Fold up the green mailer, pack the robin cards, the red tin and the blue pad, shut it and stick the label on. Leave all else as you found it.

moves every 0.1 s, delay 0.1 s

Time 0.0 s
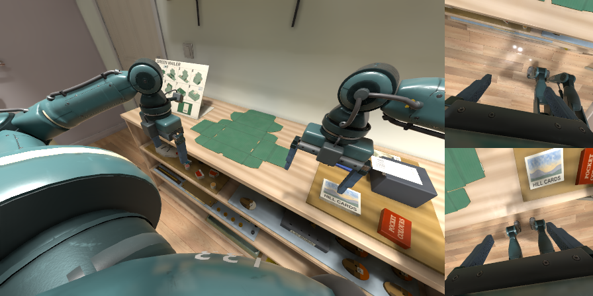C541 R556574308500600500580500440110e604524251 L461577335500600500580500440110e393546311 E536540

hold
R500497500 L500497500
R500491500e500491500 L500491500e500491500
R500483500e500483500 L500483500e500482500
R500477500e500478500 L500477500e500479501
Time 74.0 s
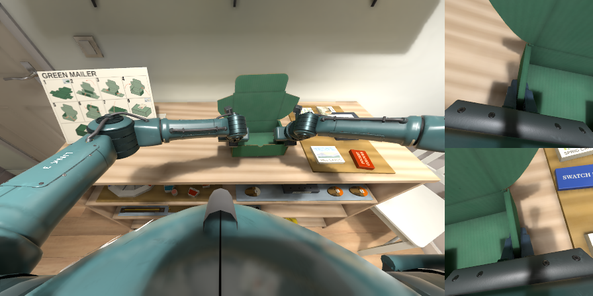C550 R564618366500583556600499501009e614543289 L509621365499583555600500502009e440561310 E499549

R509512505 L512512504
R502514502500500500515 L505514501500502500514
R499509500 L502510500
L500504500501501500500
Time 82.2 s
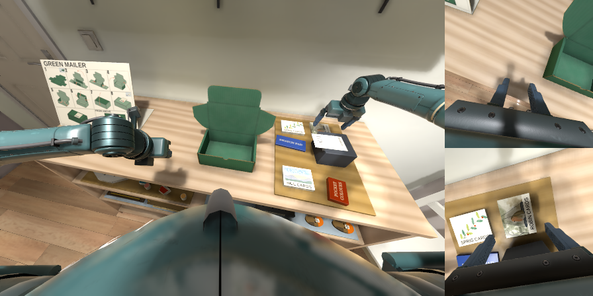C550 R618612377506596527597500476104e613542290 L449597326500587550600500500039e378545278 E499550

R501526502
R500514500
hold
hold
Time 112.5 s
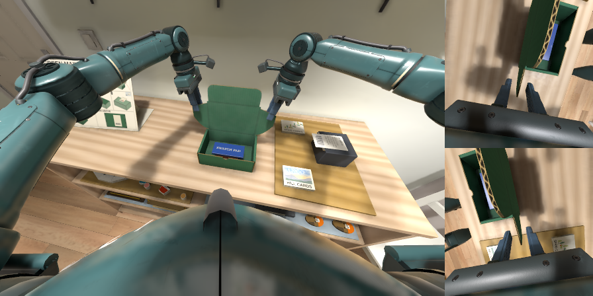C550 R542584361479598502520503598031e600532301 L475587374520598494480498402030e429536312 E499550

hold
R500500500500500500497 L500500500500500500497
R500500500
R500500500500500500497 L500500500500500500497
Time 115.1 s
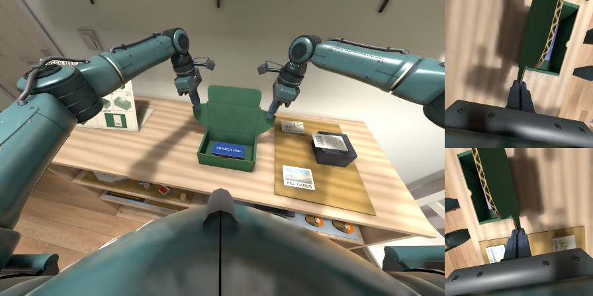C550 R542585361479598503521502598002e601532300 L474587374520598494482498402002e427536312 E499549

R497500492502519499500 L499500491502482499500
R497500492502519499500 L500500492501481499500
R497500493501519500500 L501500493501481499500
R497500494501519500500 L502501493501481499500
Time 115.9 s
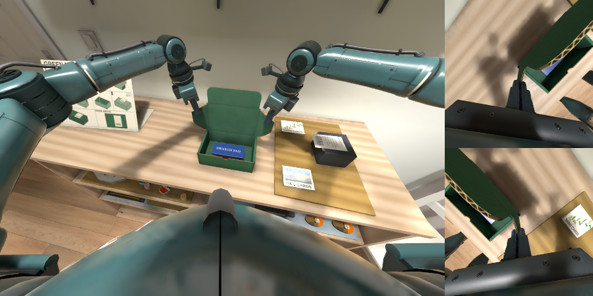C550 R540586355485598516568498573002e605530297 L475587369520598509534502406002e415537308 E499549

R494500496501519500500e496493502 L503501494501481499500e495496498
R494500496501519500500e496496502 L504501493501481499500e495494499
R494500495502519500500 L504501493502481498500
R493501495503519500500 L504502493502482498500
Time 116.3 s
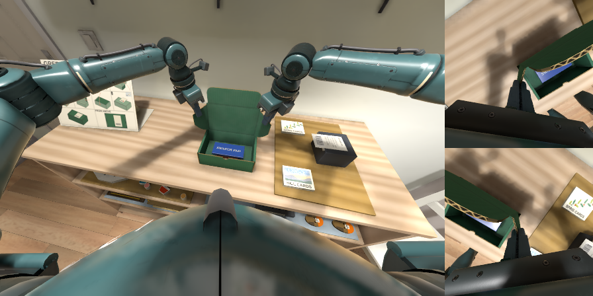C550 R538586353490597522586497551002e604528298 L476587366517597516560503420002e412535307 E499549

R493501495504518500500 L504502493503482498500
R493501495504518500500 L504502493503482498500
R492501496505518501500 L504503493503482497500
R492502496506517501500 L504504493504482496500
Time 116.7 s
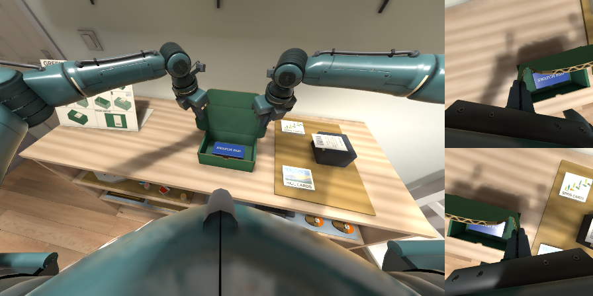C550 R535586351497596528597496524002e602527299 L478588363514596525579504439002e410535306 E499549

R492502495507517501500 L504504493505483496500
R493503495507517501500e492497505 L504504492505483496500
R493504495509515501500e492497505 L504506492506484495500
R493505494511514501500 L503507491508486494500
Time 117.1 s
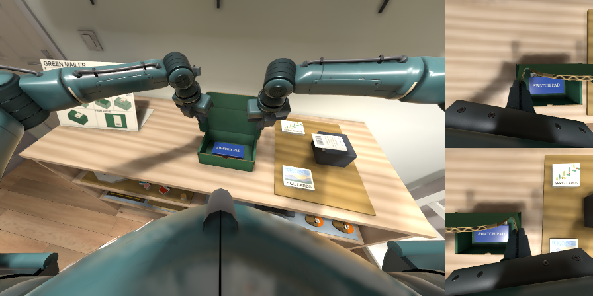C550 R532588349504593537600497497002e599527301 L479589360511593536593503463002e408536305 E499549

R493506493512513501500 L503508490509487494500
R494507492512512501500 L503509490510488494500
R495509491515508500500 L501511489512492494500
R496511490517504498500 L499513489515496494500e489512493
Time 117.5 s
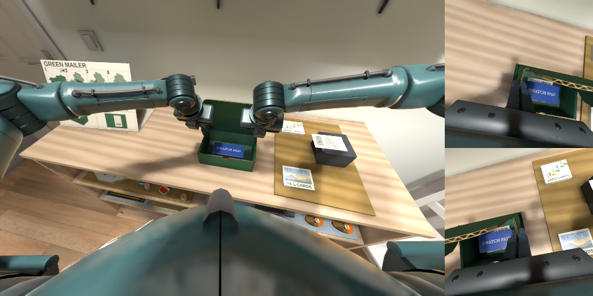C550 R530591346512585551597501477002e595528303 L481592356510585552599499483002e405539304 E499549

R497512490518501497500 L499515489516499495500
R498513491517500497500e486512508 L499516489516500496500
R498514492517500497500e482515509 L499516490516500496500
R497514493518500496500e479518510 L499517491516500495500e497514496
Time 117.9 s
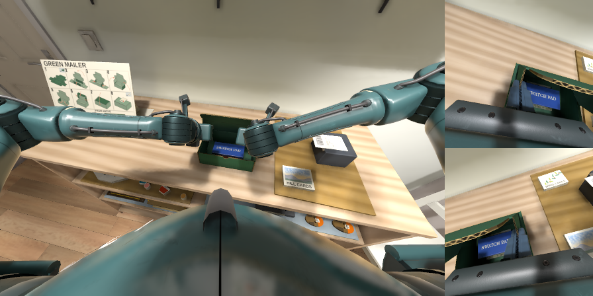C550 R529596341517568571596504474002e590533306 L480597351513567573599496486002e401546301 E499549

R498514493518499496500e477520509 L500517492516500495500e497526492
R498515494517499496500e476522508 L501517493516501496500e498522494
R498516496518499496500e475525506 L502518493517501497500e502534490
R499515497516499495500e476524504 L505518493516501498500e504536490
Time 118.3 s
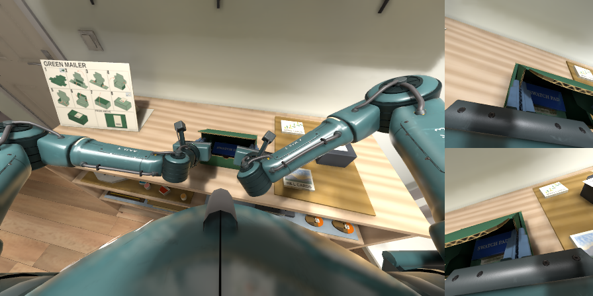C550 R528604338520543588597505476002e578545311 L480605348516542589599494485002e400561297 E499549

R499508498510499496500 L504512494510502499500
R498502500 L504506497
R498500501500499499500
hold
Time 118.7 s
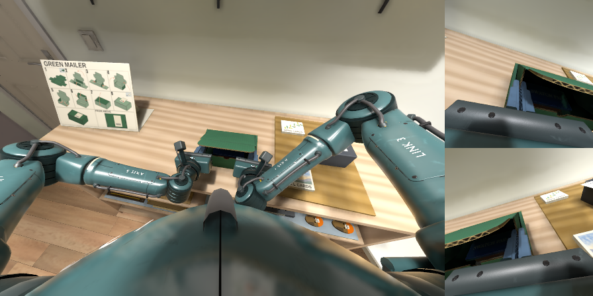C550 R528607337521531593597505477002e574549311 L480609346517529594599495484002e401566295 E499549

hold
L503503499498502501522
hold
hold
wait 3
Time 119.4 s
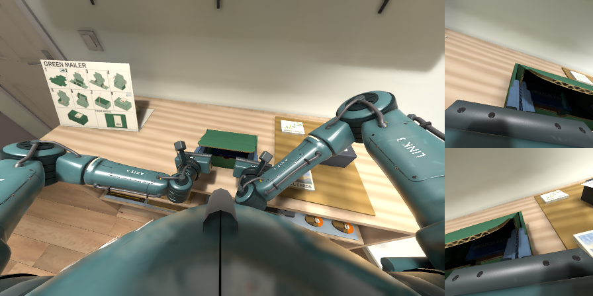C550 R528607337521531593597505477002e574549311 L480609346517529594599494484004e401566295 E499549

L500501500
hold
hold
L500501501500500500500
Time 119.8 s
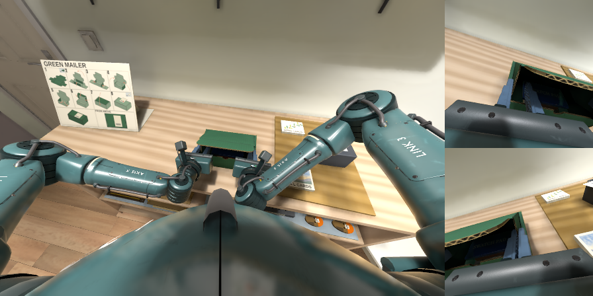C550 R528607337520532593597504478002e574548311 L481609346518531593598495483024e401566295 E499549

L499500499
L497494494
L495489488
L495485485500500501500
L492486486
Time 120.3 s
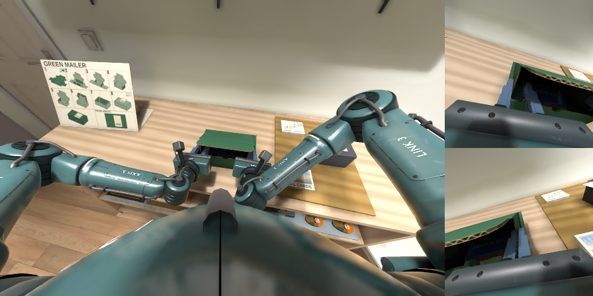C550 R528607337520532593597504478002e574548311 L480607343518531593598495482024e399565294 E499550

L476492495499501501500e476485487
L461498504499501502500e465478478
L456500508499501502500e463477472
L460499509498502503540e469478472
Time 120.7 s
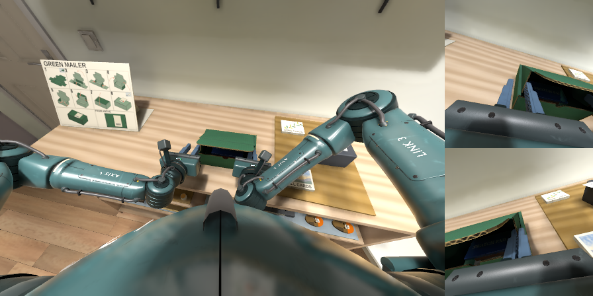C550 R528607337520532593597504478002e574548311 L470603340518532593598497482024e390560288 E499550

L473497509496504508540
L486493509493506512540
L495491508491507513540
L498490508491507514540
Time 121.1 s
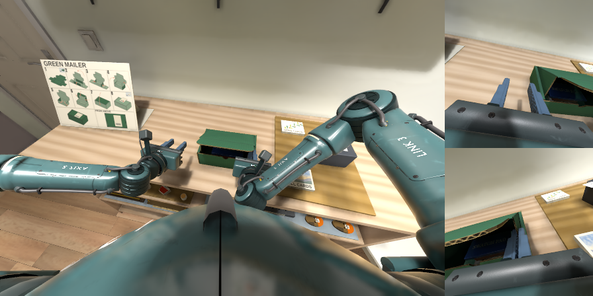C550 R528607337520532593597504478002e574548311 L457601344520540589597506476043e380549280 E499549

L499489508491507514540
L499489507491507514534
L500490506490508514500
L501491505490509514500
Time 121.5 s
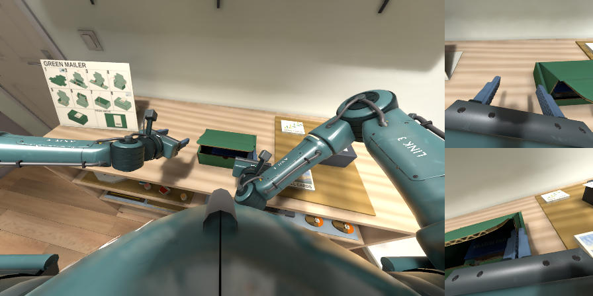C550 R528607337520532593597504478002e574548311 L457596347520556581591521464079e380538282 E499549

L503492503491509513500e508471508
L503494500491510512500e510472507
L504494499491511511500
L506494498490512510500
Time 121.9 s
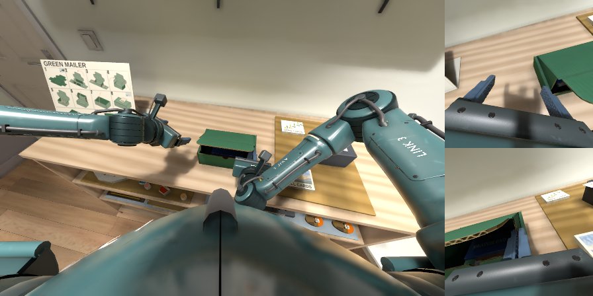C550 R528607337520532593597504478002e574548311 L458592349519570569579531447095e384526285 E499549

L507495496490512509500
L508495495491513509500
L508496494491513509500
L508495494491513509500
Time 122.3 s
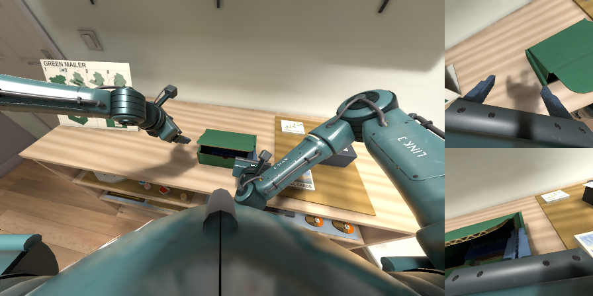C550 R528607337520532593597504478002e574548311 L462589348520581555563532429095e389517287 E499549

L508495495490513509500
L508495495490513509500
L508495494491513509500
L508495494491514509500e516491509
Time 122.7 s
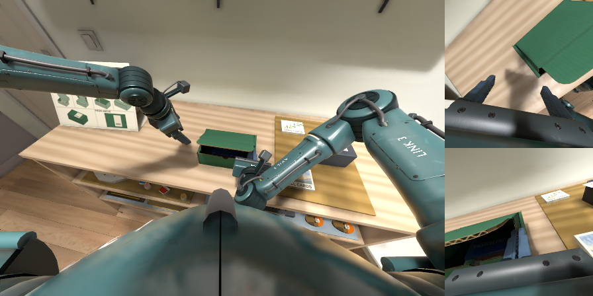C550 R528607337520532593597504478002e574548311 L466587345518591538544528414095e395511290 E499549

L508494495491514508500e517492509
L508494495491513508500
L508495495490513509500
L508496495490513509505
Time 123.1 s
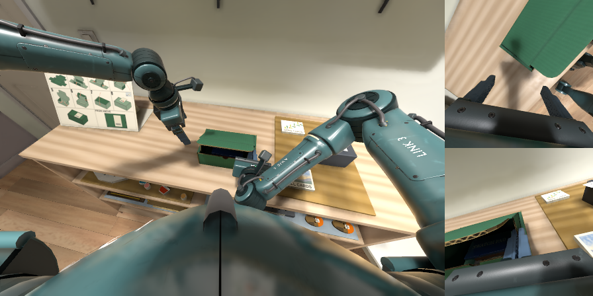C550 R528607337520532593597504478002e574548311 L470584343511597520519518404095e404507296 E499549

L511498494490512507500
L514500494488511506500
L517504495487511505500
L520507495486510503500
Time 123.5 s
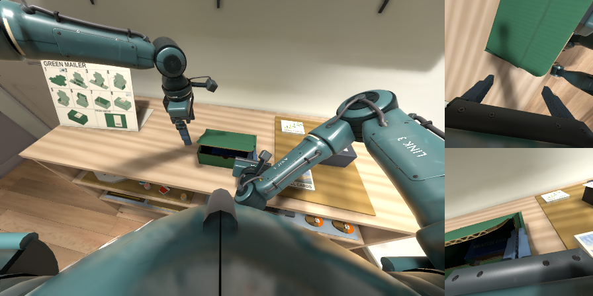C550 R528607337520532593597504478002e574548311 L475584340503600502500502400100e414509302 E499549

L522509494485509503500e532512516
L523510494485508503493e534514515
L524510494485508502500e535518514
L524509494485507502500e534519511
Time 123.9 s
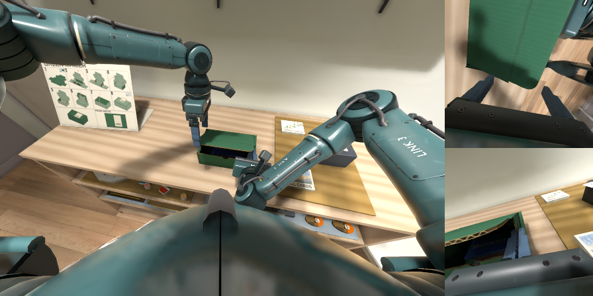C550 R528607337520532593597504478002e574548311 L485588338498598479486479403093e429516309 E499549

L526508494489504502500e534517509
L525507495492502501500e530514506
L515504497
L505502499
